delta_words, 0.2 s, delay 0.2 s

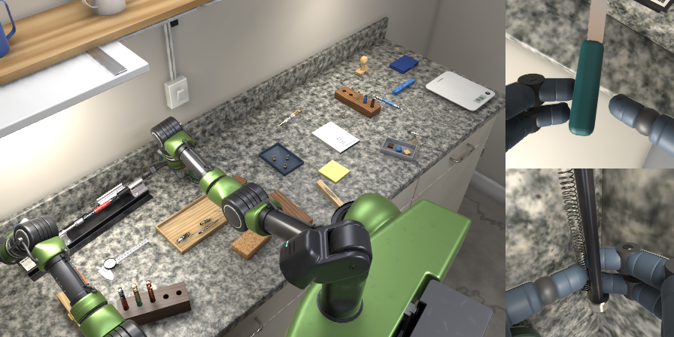R -285 1171 1237, -32 74 59, -55 -65 52, 1, tips 0 -11 125, 12 5 129, -12 10 131. L -644 1083 866, -42 53 73, -63 41 -66, 25, tips 0 23 129, 12 -17 128, -12 -21 131. Base. Camera 1206, 0 70 72, 100 1 0

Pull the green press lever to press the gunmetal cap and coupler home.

R right 1 up 1 away 1 tipaway 0 close 1t500513492i500490493m500485490 L left 3 down 4 near 3 tipaway 0 close 15t500500500i500512493m500500500 B500500500
